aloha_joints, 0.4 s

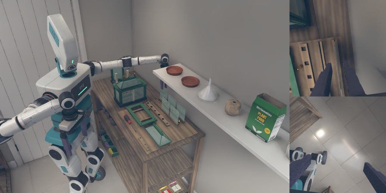R joints 159 73 -129 119 -62 105 -137, 318 -350 343, 0 0 -100, 0 -100 0, 128. L joints 78 54 -61 43 -109 98 123, 529 572 168, 1 0 -100, 68 74 1, 28. Torso joints 394. Base. Camera 888 -1000 1159, -26 79 -56, 95 32 0
[1.368, 0.946, -1.061, 0.750, -1.898, 1.702, 2.152, 0.22, 2.769, 1.275, -2.260, 2.081, -1.075, 1.840, -2.383, 1.00, 0.394, 0.000, 0.000, 0.000]

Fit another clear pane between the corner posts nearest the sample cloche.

[1.395, 0.878, -1.078, 0.608, -1.912, 1.707, 2.069, 0.22, 2.761, 1.262, -2.261, 2.074, -1.073, 1.831, -2.384, 1.00, 0.394, 0.000, 0.000, 0.000]
